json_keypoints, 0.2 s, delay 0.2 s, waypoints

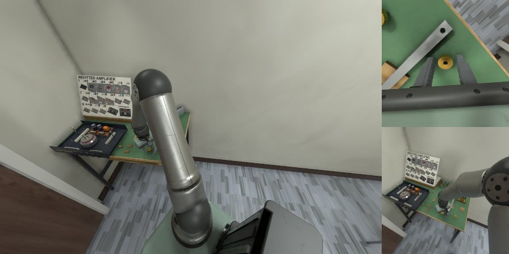R 484 -138 19, 1 0 -100, 18 98 0, 37. Camera -18 84 688, 43 -57 -70, -80 -60 0
{"arm": {"points": [483.5, -137.8, 139.0, 479.1, -166.0, 19.0, 489.2, -109.6, 19.1]}}

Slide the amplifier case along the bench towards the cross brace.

{"arm": {"points": [527.8, -130.0, 179.0, 523.0, -158.0, 58.9, 533.3, -101.5, 59.1]}}
